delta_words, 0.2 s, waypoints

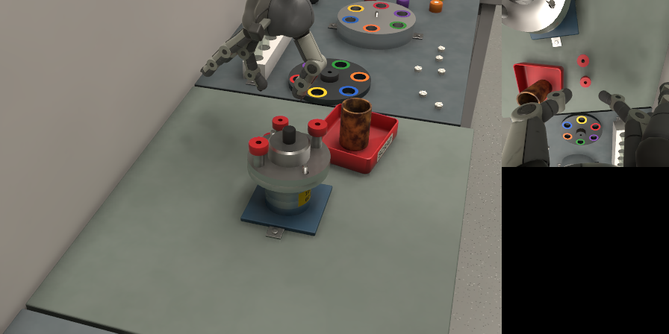R 36 594 1015, 1 100 0, -89 1 46, 48, tips 0 -36 176, 30 125 157, 0 35 178, -30 123 159. Camera 711, -1 61 79, 100 2 0

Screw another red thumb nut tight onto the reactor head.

R left 1 down 19 away 2 ccw 7 open 1t500500500i500500500m500500500r500502498
